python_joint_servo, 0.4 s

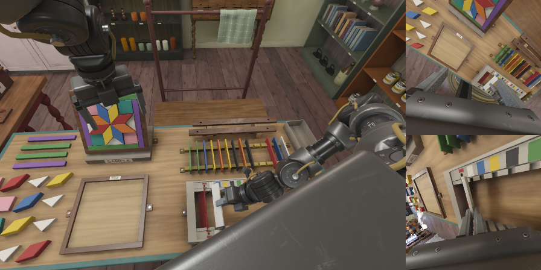R joints 45 57 -117 123 8 -32 -54, 308 -176 85, 28 50 -82, -27 -77 -57, 5. L joints 134 -11 -137 93 -33 40 -163, 529 27 430, 0 0 -100, 0 -100 0, 110. Torso joints 911. Camera 141 5 803, 52 -30 -80, -46 -89 3
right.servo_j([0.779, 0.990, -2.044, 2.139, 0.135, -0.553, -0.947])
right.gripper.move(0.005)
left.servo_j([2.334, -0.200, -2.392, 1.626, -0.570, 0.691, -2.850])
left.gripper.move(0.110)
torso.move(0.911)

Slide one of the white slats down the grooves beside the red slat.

right.servo_j([0.776, 0.962, -2.043, 2.078, 0.100, -0.493, -0.874])
right.gripper.move(0.000)
left.servo_j([2.333, -0.199, -2.393, 1.625, -0.570, 0.691, -2.852])
